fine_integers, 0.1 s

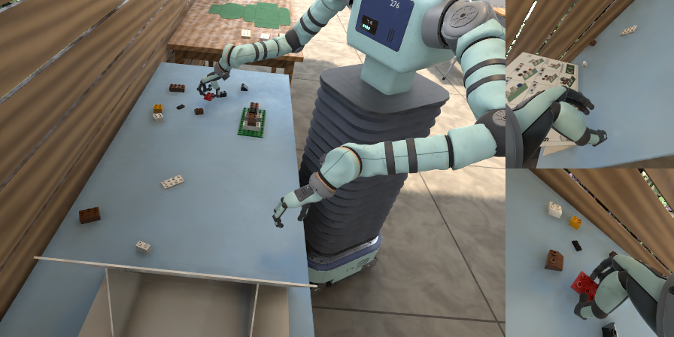R 446 -422 777, -1 8 -100, 73 -68 -6, 17, tips 14 19 91, 14 58 91, 5 37 53. L 511 300 831, 0 0 -100, -99 17 0, 41, tips 12 -12 104, 18 -66 105, 3 -66 106. Base. Camera 885 720 1448, -39 -66 -65, -89 45 9
44613,-42170,77720,-28108,-12116,-416,1660,1370,1855,9113,1426,5801,9120,511,3750,5289,51076,29959,83095,20211,-24005,17,4127,1227,-1242,10428,1780,-6649,10533,304,-6608,10557,0,0,0

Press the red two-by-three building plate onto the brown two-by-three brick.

41943,-38373,79794,-27555,-12744,-535,137,1430,2315,8961,1531,5192,8875,511,3774,5240,51035,29971,83095,20207,-24002,29,4123,1224,-1201,10428,1729,-6633,10529,305,-6602,10561,-2,-15,1
